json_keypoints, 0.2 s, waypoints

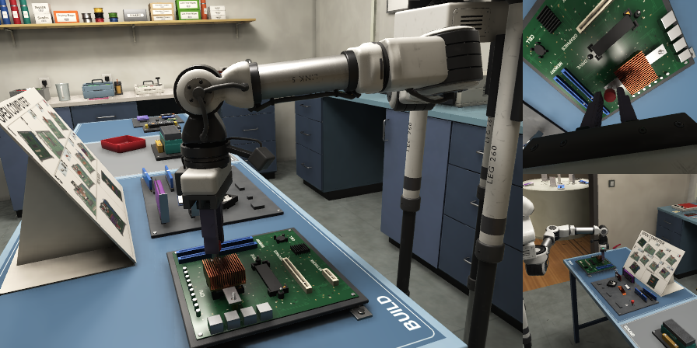R 760 299 63, 0 0 -100, 34 94 0, 24. Base. Camera 805 848 335, -21 -93 -30, -97 23 -5
{"arm": {"points": [760.4, 299.2, 182.9, 752.9, 278.5, 62.9, 768.0, 320.0, 62.9]}, "base": [0.0, 0.0, 0.000]}

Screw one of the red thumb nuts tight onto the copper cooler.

{"arm": {"points": [759.8, 298.5, 182.5, 756.3, 289.0, 62.5, 763.2, 308.0, 62.5]}, "base": [0.1, 0.1, 0.000]}
